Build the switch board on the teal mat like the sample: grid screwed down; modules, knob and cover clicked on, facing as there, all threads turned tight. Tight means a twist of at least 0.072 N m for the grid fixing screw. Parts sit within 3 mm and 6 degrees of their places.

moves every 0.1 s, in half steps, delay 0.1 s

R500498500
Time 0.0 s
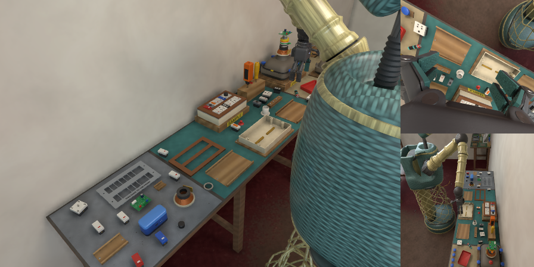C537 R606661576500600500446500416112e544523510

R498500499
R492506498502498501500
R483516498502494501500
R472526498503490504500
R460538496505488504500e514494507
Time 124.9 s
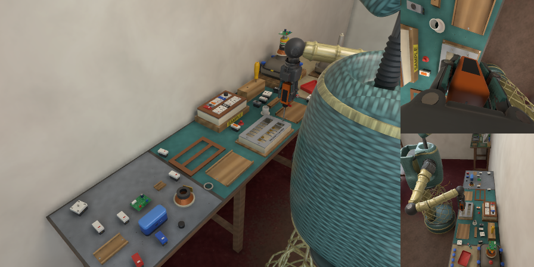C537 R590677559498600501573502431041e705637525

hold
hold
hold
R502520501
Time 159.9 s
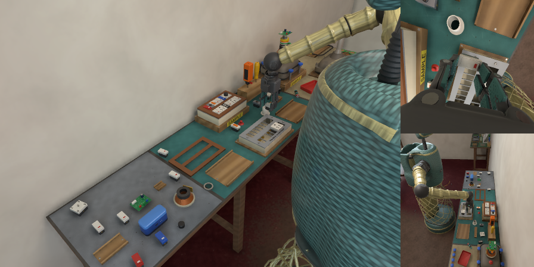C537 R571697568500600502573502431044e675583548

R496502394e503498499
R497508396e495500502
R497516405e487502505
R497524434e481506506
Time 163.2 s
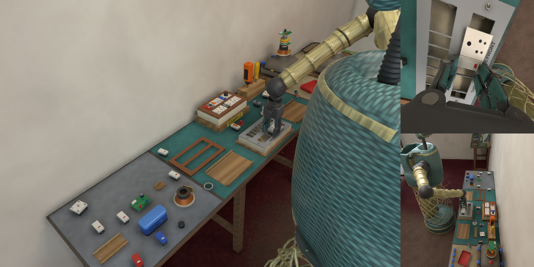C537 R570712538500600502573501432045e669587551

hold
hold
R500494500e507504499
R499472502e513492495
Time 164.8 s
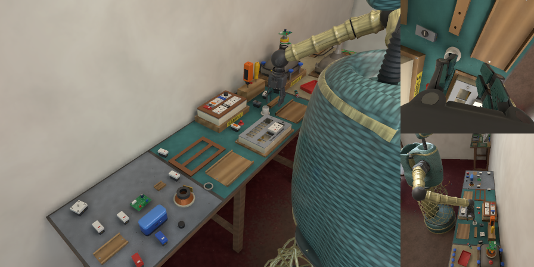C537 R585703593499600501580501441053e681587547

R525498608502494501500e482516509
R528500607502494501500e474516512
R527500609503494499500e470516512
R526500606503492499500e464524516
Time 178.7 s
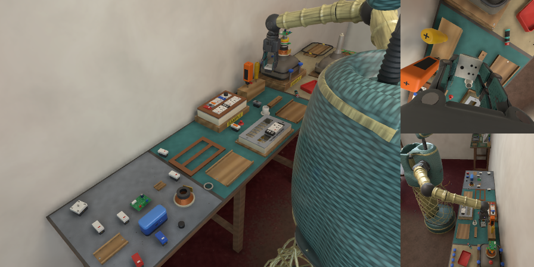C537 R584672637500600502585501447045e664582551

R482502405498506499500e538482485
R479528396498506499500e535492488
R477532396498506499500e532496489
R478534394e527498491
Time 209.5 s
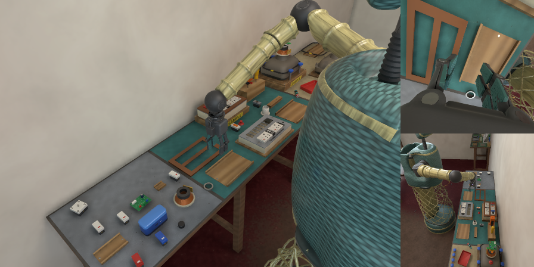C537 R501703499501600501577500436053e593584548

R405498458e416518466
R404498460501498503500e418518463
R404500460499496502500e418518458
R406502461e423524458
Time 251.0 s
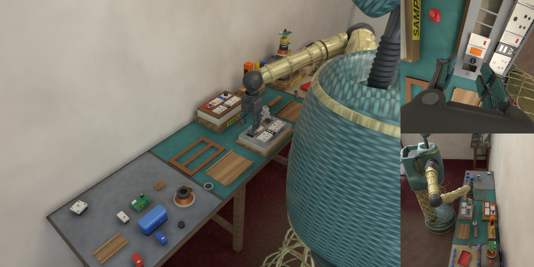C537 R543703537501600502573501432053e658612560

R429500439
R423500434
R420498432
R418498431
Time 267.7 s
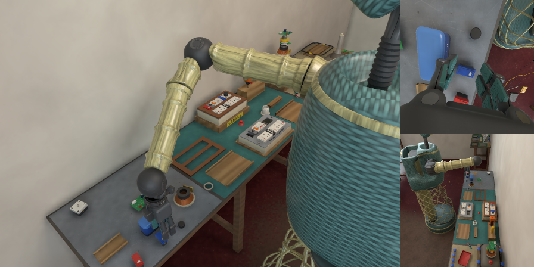C537 R451712405501600502566501425053e490597502

hold
hold
hold
R500514500
R498526499
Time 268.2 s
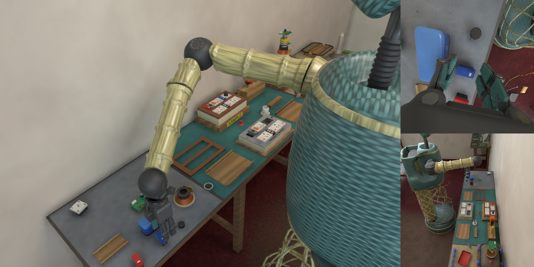C537 R452712405500600502566501425053e490598503

R498528499e498524499
R498522499
R500512500
R500502500
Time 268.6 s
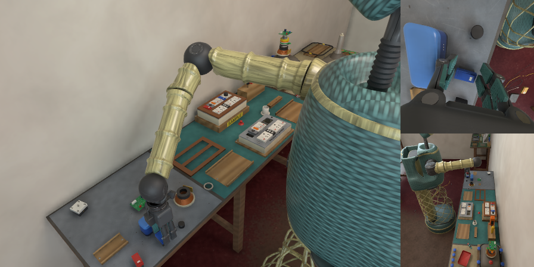C537 R451718405501600502566501425053e490602502

hold
R500500500500500500482
hold
hold
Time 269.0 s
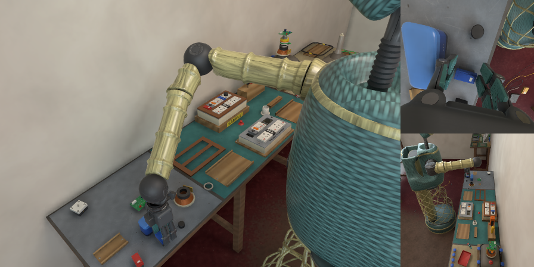C537 R451718405500600502566501425051e490602502

hold
R500496500
R500474500
R502446501e506466510
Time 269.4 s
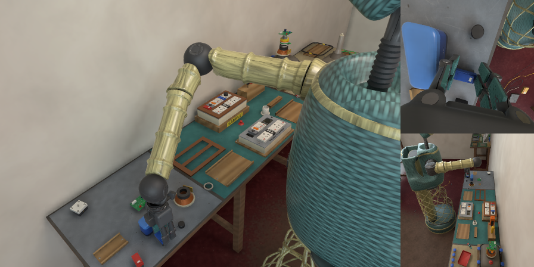C537 R451717405501600502566501425044e490600502

R505420507e515450520
R515412519e525440532
R535434546e537450551
R553458570e550466571
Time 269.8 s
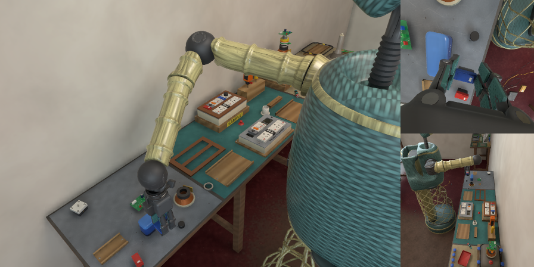C537 R453703407500600502566502425044e493592506

R561484585498498499500e559478580
R564496589e563484577
R565500587501498498500e568486580
R565500587e572490577
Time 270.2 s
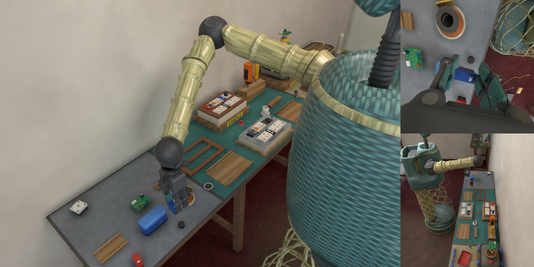C537 R465697424500600501567501426044e506585523

R565500587e575488574
R566500588501498498500e580488572
R565500587e585492568
R563500586e590492566
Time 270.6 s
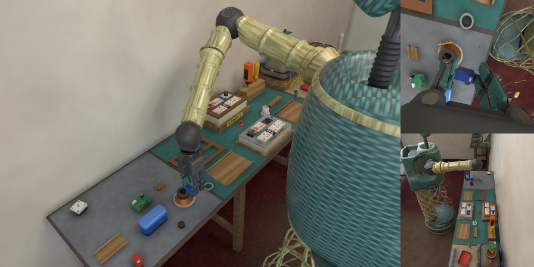C537 R480697443500600501568501426044e523583539

R565500587502498501500e596494562
R565500587e604496561
R563498586501498498500e608498557
R563500586e614500553
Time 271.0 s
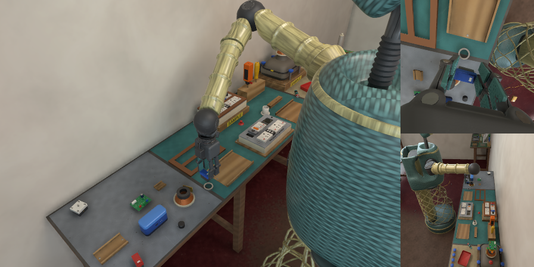C537 R494697462499600501568502427044e545582554

R563500586501498498500e624502551
R563498586e629504545
R563500586503498499500e629508536
R563500586e638514531
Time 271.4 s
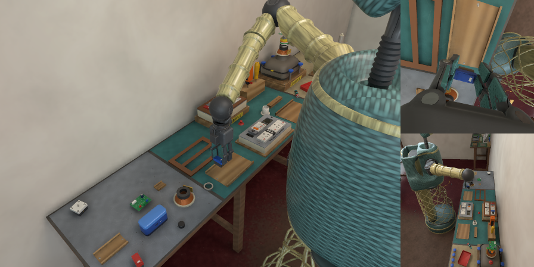C537 R508697481500600501569501428044e572583565

R565500587e645524521
R565500587501498498500
R562500588
R562498588502498501500
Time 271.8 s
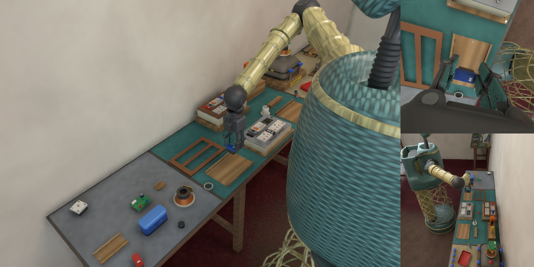C537 R523697500500600501571501429044e605588570

R561498585
R562498583503498499500
R559500584
R559500584
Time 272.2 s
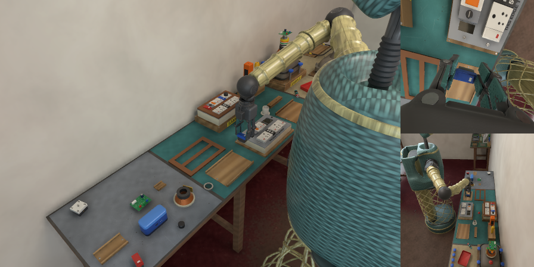C537 R538697520499600501572501430044e647605564

R560500587503498499500e624588447
R564500589
R565498590
R564498589
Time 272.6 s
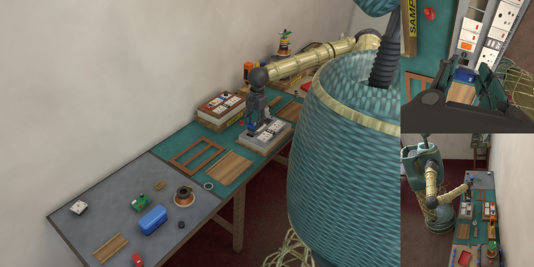C537 R550697537499600501572501431044e668620554

R562504588503498499500
R561510585
R545520564
R525530536
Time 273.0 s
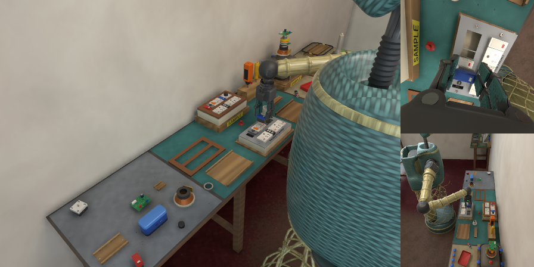C537 R564698555499600501573501432044e684632541

R507526517e501504498
R502514505501500498500
R500502500
hold
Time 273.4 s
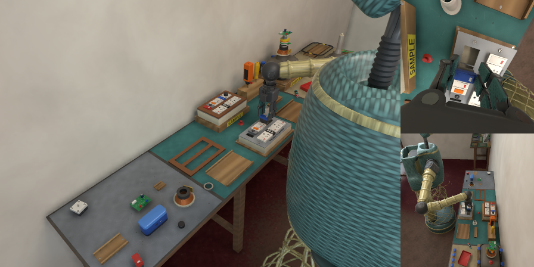C537 R568704560500600501573501432044e686633540

hold
R496500498
hold
R498502499
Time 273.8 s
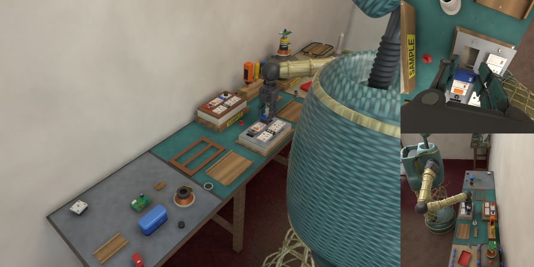C537 R568704560500600501573501432044e686633540

R500510500502500496500
R501518498503500495500
R500520500
R500516500
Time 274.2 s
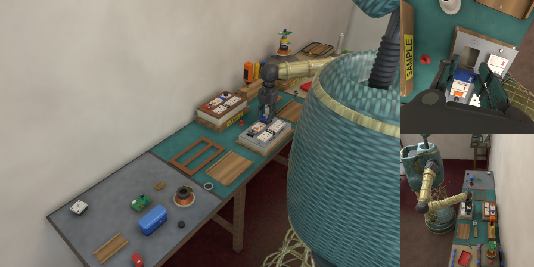C537 R568706560502600502573500432044e684631542

hold
hold
hold
R500500500
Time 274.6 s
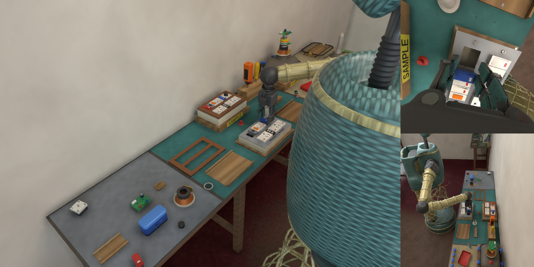C537 R568708560502600502573500432044e684631542

hold
R498500499
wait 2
R498510499
R498520499
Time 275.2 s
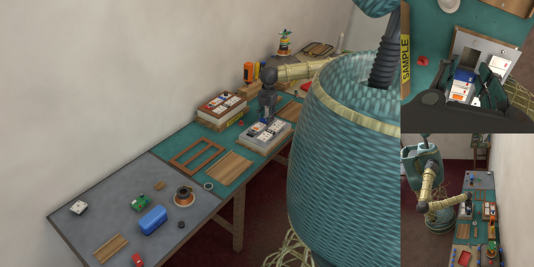C537 R568709560502600502573500432044e683631542

R498526499
R498528499
R498536499e494502504
R498536499
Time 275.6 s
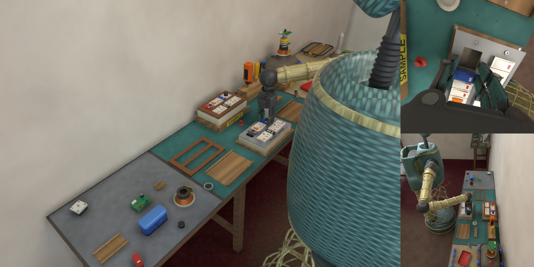C537 R567712560502600503573500432045e682630543

R499536497
R499534497
R498524499
R498512499
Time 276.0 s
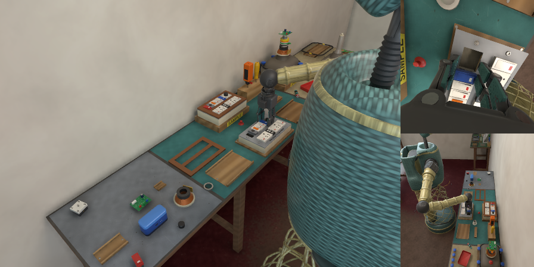C537 R567713560502600502573500432044e683631543

R498502499
R498494499
R498492499
hold
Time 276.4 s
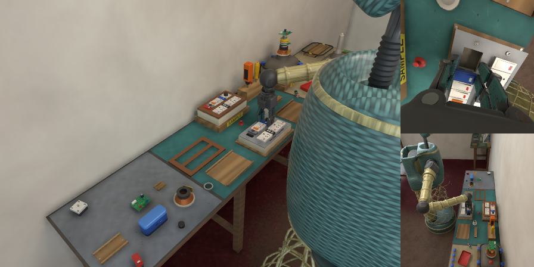C537 R567712560502600502573500432044e683631543

R498494499
hold
hold
R500498500
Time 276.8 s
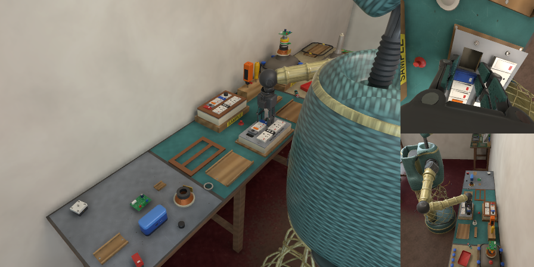C537 R567712560503600503573500432044e682630543

R500502500502500501510
R500502500502500501508
R499500497500500500500
hold
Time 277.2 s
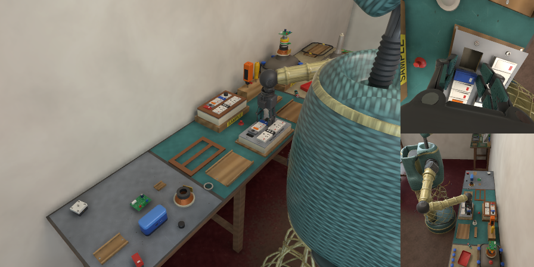C537 R567712560502600503573501432053e683630543

R501496498
R499472497
R488450492
R455452474500498500500
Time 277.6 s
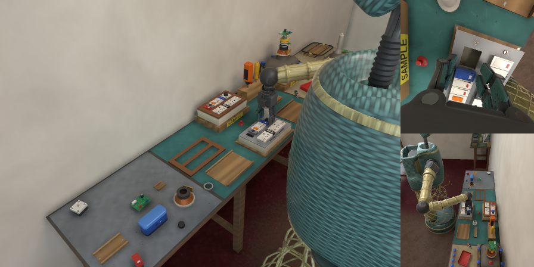C537 R567709560502600503573500432053e683631542

R423468454500496500500
R411484446
R409496445500498500500e391426569
R413498446500496500500
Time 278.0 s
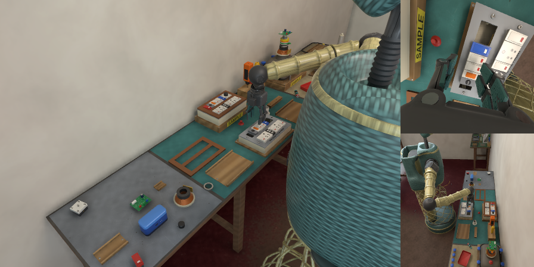C537 R551703551502600503574501433053e670621553

R418498449497496501500
R418500449
R418500449499498502500
R413498446499496502500
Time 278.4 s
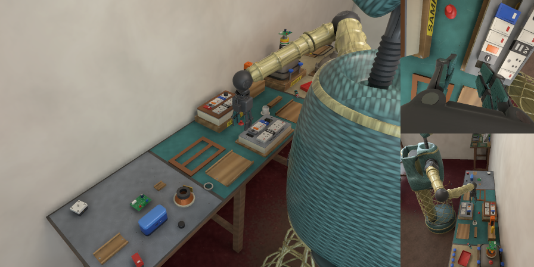C537 R533703540502600503576500435053e642601566

R407500444499496502500
R404500442499496502500e351448505
R403500439499496502500e359462498
R403500439497496501500e367472491
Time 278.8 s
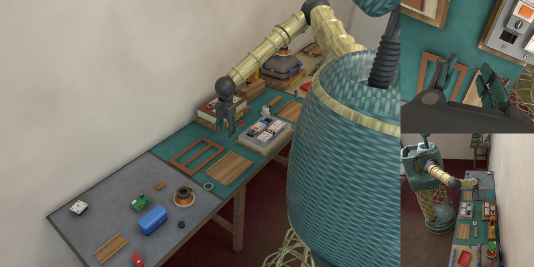C537 R512703528502600503578501437053e610586570

R402500441e370478484
R401500443499496502500e375482477
R404500442e382488474
R404498440499496502500e390496471
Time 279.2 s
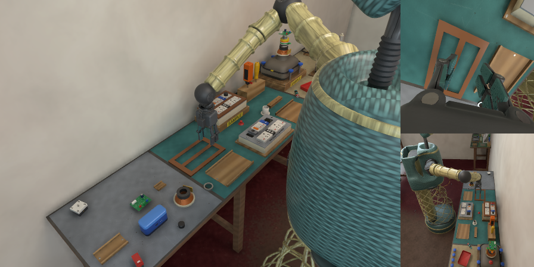C537 R489703514502600503580500440053e574580565

R402498441499496502500e392498466
R402500441499496502500e395500460
R405500445e401500456
R405500443499496502500e402496450
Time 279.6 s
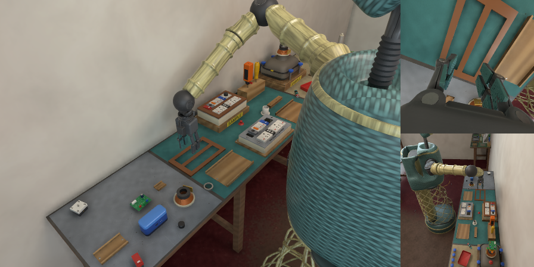C537 R470703503502600502581500442053e555579558

R404500442e401494443
R402498441499496502500e409502445
R404500442e417512446
R405500443501496503500e419516443
